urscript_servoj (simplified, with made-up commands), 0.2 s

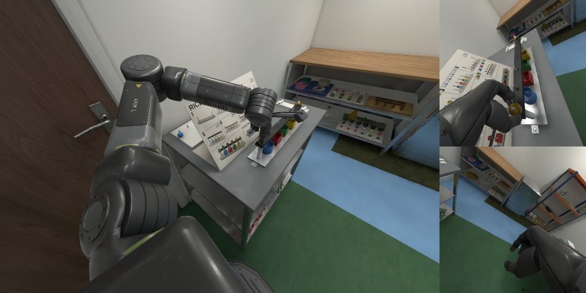R joints 140 71 -104 103 -89 82 -148, 474 -371 323, 0 0 -100, 100 0 0, 12, tips 14 28 125, 15 66 126, 6 43 74, -10 41 66, -22 39 60. L joints 127 60 -124 122 62 -78 94, 477 304 129, -1 0 -100, -86 -50 0, 23, tips 16 -27 125, 24 -65 125, 6 -65 125, -10 -41 58, -21 -41 53. Torso joints 229. Base. Head 50 41. Camera 96 64 520, 42 58 -70, 76 -64 -8
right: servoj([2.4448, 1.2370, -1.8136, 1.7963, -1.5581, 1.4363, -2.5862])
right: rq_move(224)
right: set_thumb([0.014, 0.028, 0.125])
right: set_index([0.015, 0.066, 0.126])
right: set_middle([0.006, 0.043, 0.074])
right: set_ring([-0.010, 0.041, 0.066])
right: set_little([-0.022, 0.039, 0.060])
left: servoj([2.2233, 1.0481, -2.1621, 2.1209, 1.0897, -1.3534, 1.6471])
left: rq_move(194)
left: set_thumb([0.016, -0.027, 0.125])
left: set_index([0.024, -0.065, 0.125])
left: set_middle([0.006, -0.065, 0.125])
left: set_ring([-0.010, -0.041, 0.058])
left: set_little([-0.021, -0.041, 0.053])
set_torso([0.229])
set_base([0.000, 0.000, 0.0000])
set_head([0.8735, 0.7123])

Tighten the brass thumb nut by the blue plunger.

right: set_thumb([0.015, 0.028, 0.125])
right: set_little([-0.021, 0.039, 0.059])
left: servoj([2.2275, 1.2071, -2.1491, 2.1162, 1.1306, -1.0773, 1.1134])
left: rq_move(231)
left: set_thumb([0.014, -0.029, 0.124])
left: set_index([0.023, -0.066, 0.125])
left: set_middle([0.007, -0.064, 0.125])
left: set_ring([-0.010, -0.041, 0.059])
left: set_little([-0.021, -0.040, 0.054])
set_base([0.000, 0.000, -0.0003])
set_head([0.8716, 0.7124])
